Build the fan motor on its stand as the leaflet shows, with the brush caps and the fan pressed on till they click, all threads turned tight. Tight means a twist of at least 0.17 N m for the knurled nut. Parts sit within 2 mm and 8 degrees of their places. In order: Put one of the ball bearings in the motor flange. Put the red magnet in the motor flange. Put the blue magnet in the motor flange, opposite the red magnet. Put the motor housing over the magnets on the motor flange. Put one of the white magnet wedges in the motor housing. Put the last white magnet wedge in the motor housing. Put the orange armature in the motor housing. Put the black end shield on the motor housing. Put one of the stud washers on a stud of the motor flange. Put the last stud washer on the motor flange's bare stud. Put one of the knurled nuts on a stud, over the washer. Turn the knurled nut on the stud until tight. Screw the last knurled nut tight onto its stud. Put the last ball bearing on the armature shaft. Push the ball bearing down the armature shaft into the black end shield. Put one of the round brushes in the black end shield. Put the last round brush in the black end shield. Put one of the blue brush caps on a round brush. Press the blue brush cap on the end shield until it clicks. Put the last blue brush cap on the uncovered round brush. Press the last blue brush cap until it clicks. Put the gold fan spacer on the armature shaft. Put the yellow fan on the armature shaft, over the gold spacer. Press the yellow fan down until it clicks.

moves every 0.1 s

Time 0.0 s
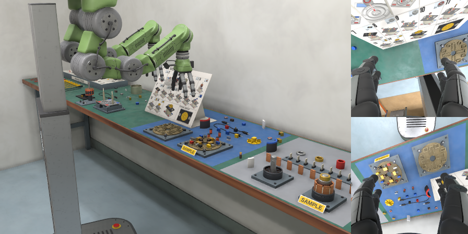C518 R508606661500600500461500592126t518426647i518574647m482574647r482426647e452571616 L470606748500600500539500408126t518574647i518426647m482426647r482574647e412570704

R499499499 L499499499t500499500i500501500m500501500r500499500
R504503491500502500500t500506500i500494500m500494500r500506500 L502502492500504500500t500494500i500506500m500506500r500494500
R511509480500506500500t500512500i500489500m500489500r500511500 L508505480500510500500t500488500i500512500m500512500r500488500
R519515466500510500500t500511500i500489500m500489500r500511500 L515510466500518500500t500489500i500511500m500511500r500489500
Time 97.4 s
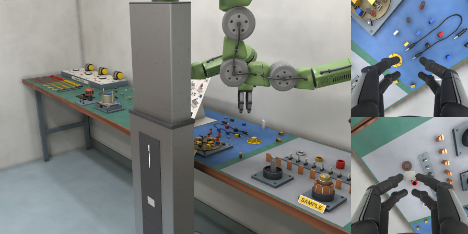C518 R671623565500600500404500472023t519481647i518520647m482511644r482488644e595571575 L580630669500600500506500600039t519528647i518472646m482472646r482528646e504581658

hold
L506503508500499500500
L515507517500497500500
L524511527500495500500
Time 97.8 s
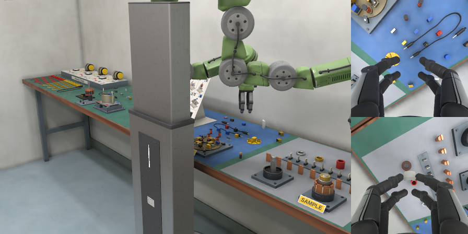C518 R670622565500600499404500472023t519481647i518520647m482511644r482488644e595571575 L582630671500600500505500600039t519528647i518472646m482472646r482528646e508582659

L529514533500494500500
L532515537500494499500
L533515538501493499500
L532514537501493499500
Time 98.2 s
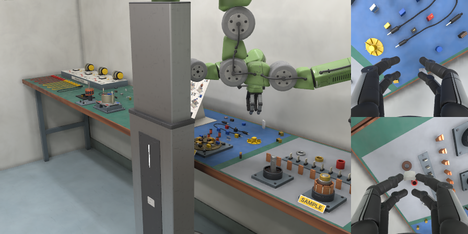C518 R671622566500600499404500472023t519481647i518520647m482511644r482488644e595572575 L596637687499600500495500600039t519528647i518472646m482472646r482528646e523582666

L529514534501494499500
L522513526501495499500
L514510516501496498500
L505506507
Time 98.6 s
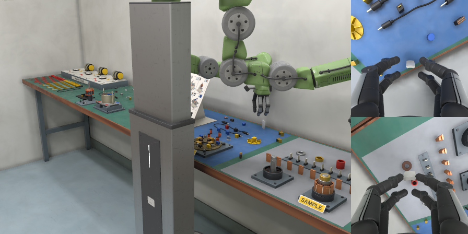C518 R671623565500600499404500472023t519481647i518520647m482511644r482488644e594572575 L606642698499600500488500599039t519528647i518472646m482472646r482528646e534580672

Rt500508497i500491498 L500501502
hold
hold
L498514499500499500500
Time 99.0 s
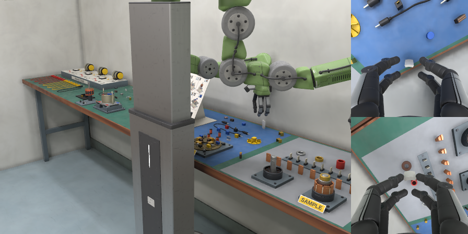C518 R670622565500600499404500472023t519482646i518521647m482511644r482488644e594571575 L607643699501600501487499599039t519528647i518472646m482472646r482528646e534581672

L498527499
L498529500
L499520500
L498511500
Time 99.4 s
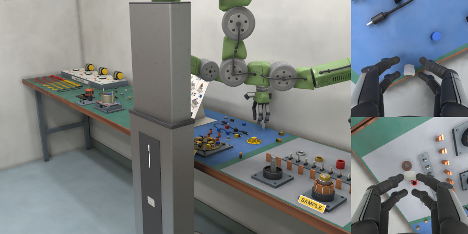C518 R671623565500600499404500472023t519482646i518521647m482511644r482488644e595571575 L607654699500600500487500599039t519528647i518472646m482472646r482528646e534584672

hold
hold
Lt500497500i500502500m500502500r500497500
Lt500491500i500508500m500508500r500492500
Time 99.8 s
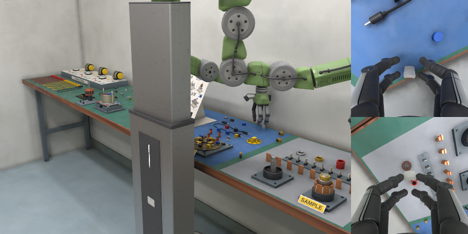C518 R670622565500600499404500472023t519482646i518521647m482511644r482488644e594571575 L606655699500600501487499599039t519528647i518472646m482472646r482528646e534584672

Lt500488500i500511500m500511500r500488500
Lt500495500i500511500m500511500r500490500
Lt500495500i500505500m500504500r500499500
Lt500499500i500501500m500502500r500497499
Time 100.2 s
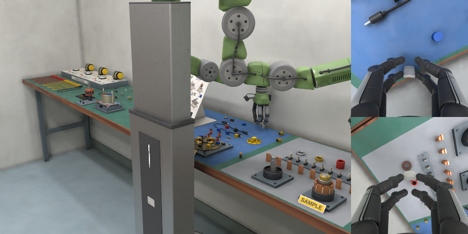C518 R670622565500600499404500472023t519482646i518521647m482511644r482488644e595571575 L606655699500600501487499599018t519517647i518484646m482480647r482521648e534584672

Lt500495498i500504498m500507497r500492497
Lt500495498i500506498m500509497r500489497
Li500506498m500509497r500489497
hold
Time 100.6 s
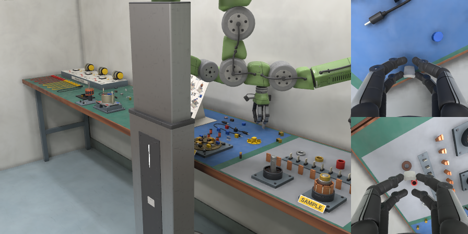C518 R670622565500600499404500472023t519482646i518521647m482511644r482488644e595571575 L606655699500600501487499599007t519512645i518488645m482480647r482520647e534584672

hold
hold
hold
hold
Rt500506498i500489497
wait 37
L493497500
L486495499
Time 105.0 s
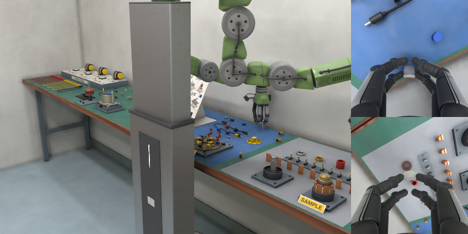C518 R671623565500600499404500472023t519482647i518521647m482511644r482488644e594571575 L606654699500600501487499599005t519511645i518490644m482480647r482520647e533584672

L481496498
L480498497
L483502498
L488504499
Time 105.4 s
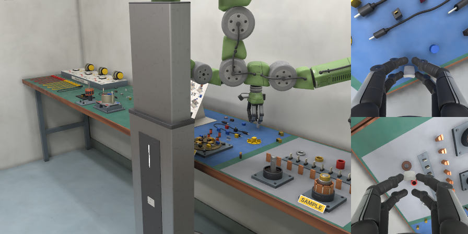C518 R670622565500600499404500472023t519482647i518521647m482511644r482488644e595571575 L598654698501600501487499599005t519511645i518490644m482480647r482520647e526587670

Lt500504501i500496501m500505498r500494498
Lt500511501i500488502m500497499r500502499
L499500500t500515502i500483503m500493500r500508500
Lt500512501i500486502m500492500r500509500
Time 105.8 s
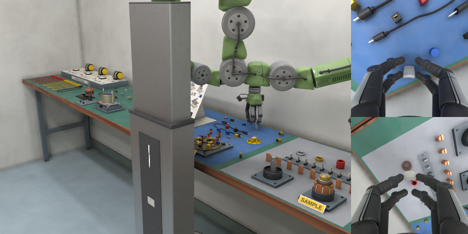C518 R671623565500600499404500472023t519482647i518521647m482511644r482488644e595571575 L597655698501600501487499599019t519519646i518483646m482478646r482521647e525587669

hold
Li500497500m500497500r500503500
hold
hold
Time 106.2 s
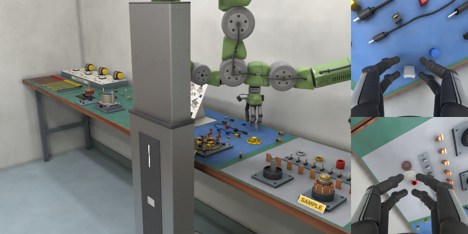C518 R670622565500600499404500472023t519482647i518521647m482511644r482488644e595571575 L597655698500600501487499599039t519528647i518472647m482472646r482528647e525587669

hold
hold
hold
hold
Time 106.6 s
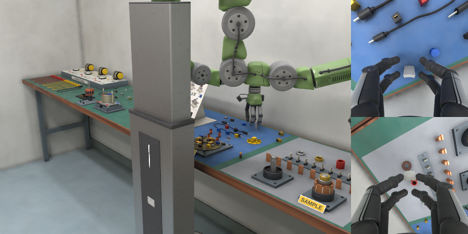C518 R670622565500600499404500472023t519482647i518521647m482511644r482488644e595571575 L597655698500600501487499599039t519528647i518472647m482472646r482528647e525587669

hold
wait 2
L508499501
L517499503
L521499503
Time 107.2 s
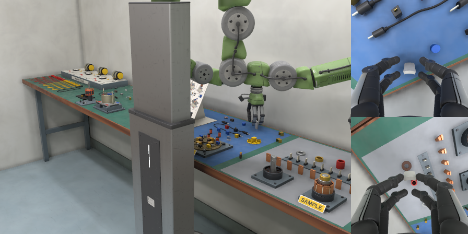C518 R670622565500600499404500472023t519482647i518521647m482511644r482488644e595571575 L601655698500600501487499599039t519528647i518472647m482472646r482528647e529586670

L518500502500499500500
L511499501
hold
hold
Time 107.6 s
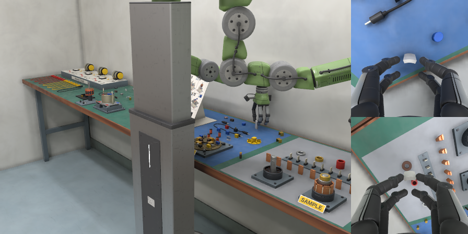C518 R671623565500600499404500472023t519482647i518521647m482511644r482488644e594571575 L606655699500600501486499599039t519528647i518472647m482472646r482528647e534584672

Lt500497500i500503500m500503500r500497500
Lt500491500i500509500m500508500r500491500
Lt500488500i500513500m500512500r500488500
Lt500495500i500504500m500508500r500492500
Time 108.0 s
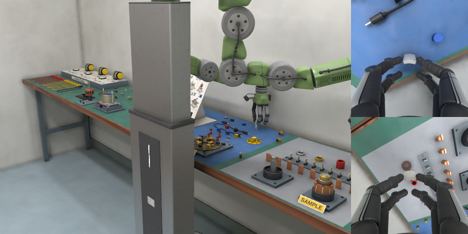C518 R670622565500600499404500472023t519482647i518521647m482511644r482488644e595571575 L606655699500600501486499599025t519520647i518479647m482478647r482521647e534584672

Lt500497499i500506498m500504499r500495498
Lt500495497i500509496m500505497r500495497
Lm500504498
Lt500492498i500510497m500505499r500495499
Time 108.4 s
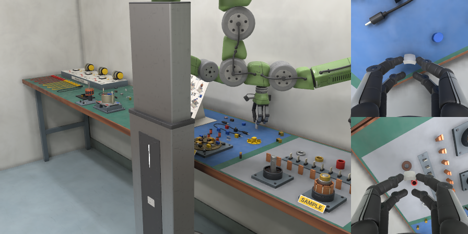C518 R670622565500600499404500472023t519482647i518521647m482511644r482488644e594571575 L606655699500600501486499599023t519520646i518480646m482485644r482514644e534584672

Rt500505498i500488496
hold
hold
L499486501
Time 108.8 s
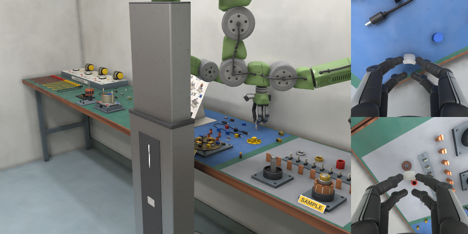C518 R670622565500600499404500472023t519480647i518520647m482511644r482488644e594571575 L606655699500600501486499599023t519519647i518480647m482488644r482511644e534584672

L498472499500501500500t500495498i500508498m500498500r500502500
L495462488500507500500i500507499m500497501r500503501
L491459475500514500500i500508498m500498500r500502500
L487465461500522500500t500494498i500509497m500500501r500500501
